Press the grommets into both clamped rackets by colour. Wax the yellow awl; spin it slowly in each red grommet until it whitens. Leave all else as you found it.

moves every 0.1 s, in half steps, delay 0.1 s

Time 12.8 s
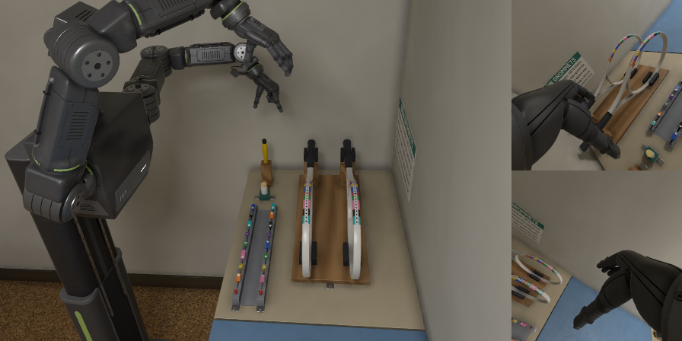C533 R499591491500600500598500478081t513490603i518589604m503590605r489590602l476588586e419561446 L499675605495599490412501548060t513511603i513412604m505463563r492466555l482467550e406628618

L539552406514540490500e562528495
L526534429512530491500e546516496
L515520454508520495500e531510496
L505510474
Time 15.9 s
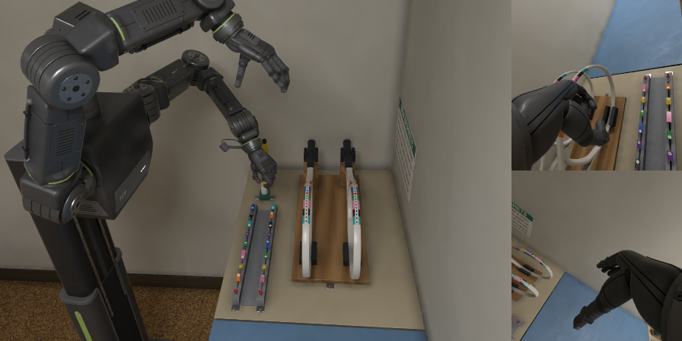C533 R496591469500600500598500478081t513490603i518589604m503590605r489590602l476588586e416561424 L489705533500600501439499579012t514479590i515446590m505463562r492466555l482467550e440634611

R485500413e472506443 L443590370498516499500t502481492i503517491m500500497r500500498l500500498
R482500415e472508443 L444594375498516499500t500499501i500498501m499500500r500500501l500500501
R484500415e476510444 L442598379498516499500m500500501r500500501l500500501
R485498418 L443602383498514499500t499509504m500500502
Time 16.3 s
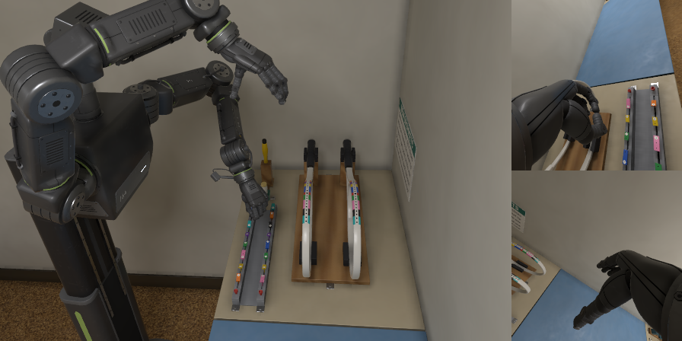C533 R495591457500600500598500478081t513490603i518589604m503590605r489590602l476588586e412561415 L482717516500600501446499584000t515468586i518455586m505463560r492467554l482467549e458642599

R486498422 L443610389498514499500t500504501
R486498427 L446616397498514499500
R488500434 L449622407498512499500
R488500440 L455624420501512498500
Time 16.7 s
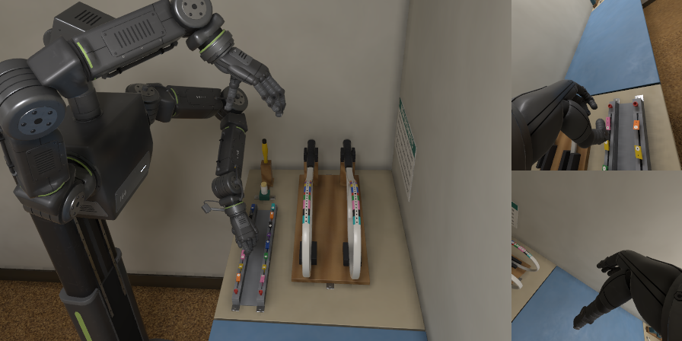C533 R493591443500600500598500478081t513490603i518589604m503590605r489590602l476588586e408563406 L472736496500600500454500589010t514477591i515444592m505464562r492467555l482467550e467658583

R491500450 L466614441e490586422
R492500459 L478596462e487566442
R492498469 L489566483
R494498481 L494538493
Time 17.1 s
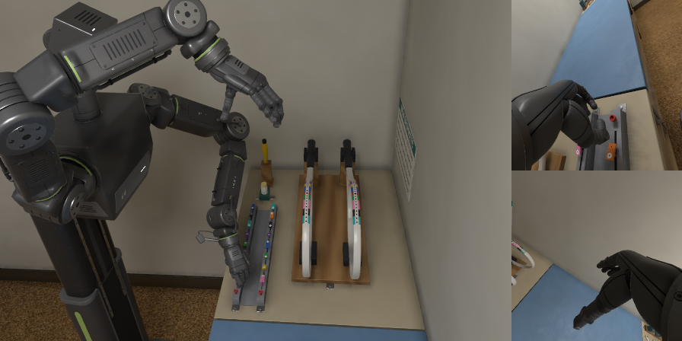C533 R491591435500600500598500478081t513490603i518589604m503590605r489590602l476588586e406566401 L467752485500600500458500591010t515477591i515444592m505464562r492467555l482467550e466672570

R495498490
hold
hold
hold
